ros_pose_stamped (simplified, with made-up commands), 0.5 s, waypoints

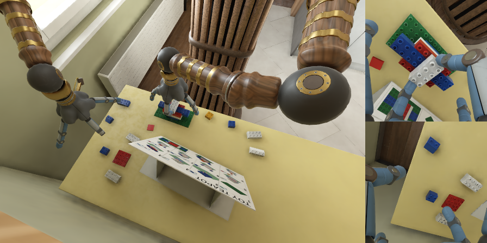R 609 -390 827, 0 1 -100, 37 93 1, 106, tips 0 -63 179, 146 0 157, 0 63 179, -146 0 158. L 381 -106 788, 0 0 -100, -100 0 0, 56, tips 0 37 178, 115 0 177, 0 -39 178, -116 0 177. Base. Camera 785 94 1493, -43 -16 -89, -35 94 0
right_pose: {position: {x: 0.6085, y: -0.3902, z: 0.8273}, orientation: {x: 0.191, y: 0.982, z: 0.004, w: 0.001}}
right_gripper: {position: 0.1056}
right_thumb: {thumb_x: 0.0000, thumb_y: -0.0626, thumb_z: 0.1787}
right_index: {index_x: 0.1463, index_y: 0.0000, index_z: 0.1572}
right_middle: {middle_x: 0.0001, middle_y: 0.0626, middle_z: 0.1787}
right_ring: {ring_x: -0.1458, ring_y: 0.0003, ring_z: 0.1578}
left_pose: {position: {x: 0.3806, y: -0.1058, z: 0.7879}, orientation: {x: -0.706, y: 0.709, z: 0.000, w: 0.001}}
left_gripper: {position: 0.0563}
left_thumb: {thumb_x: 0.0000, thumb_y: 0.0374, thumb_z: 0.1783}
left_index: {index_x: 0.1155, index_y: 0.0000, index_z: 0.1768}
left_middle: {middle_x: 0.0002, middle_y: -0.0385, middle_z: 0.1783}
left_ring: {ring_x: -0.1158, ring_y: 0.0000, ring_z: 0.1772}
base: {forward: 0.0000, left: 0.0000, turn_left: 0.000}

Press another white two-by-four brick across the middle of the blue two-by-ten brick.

right_pose: {position: {x: 0.6085, y: -0.3901, z: 0.8274}, orientation: {x: 0.191, y: 0.982, z: 0.004, w: 0.001}}
right_index: {index_x: 0.1462, index_y: 0.0000, index_z: 0.1578}
right_middle: {middle_x: 0.0001, middle_y: 0.0627, middle_z: 0.1786}
right_ring: {ring_x: -0.1458, ring_y: 0.0003, ring_z: 0.1579}
left_pose: {position: {x: 0.3804, y: -0.1080, z: 0.7873}, orientation: {x: -0.706, y: 0.709, z: 0.001, w: 0.002}}
left_gripper: {position: 0.0415}
left_thumb: {thumb_x: 0.0000, thumb_y: 0.0074, thumb_z: 0.1634}
left_index: {index_x: 0.1151, index_y: 0.0000, index_z: 0.1770}
left_middle: {middle_x: 0.0000, middle_y: 0.0044, middle_z: 0.1524}
left_ring: {ring_x: -0.1157, ring_y: 0.0000, ring_z: 0.1772}
base: {forward: -0.0001, left: 0.0000, turn_left: 0.000}
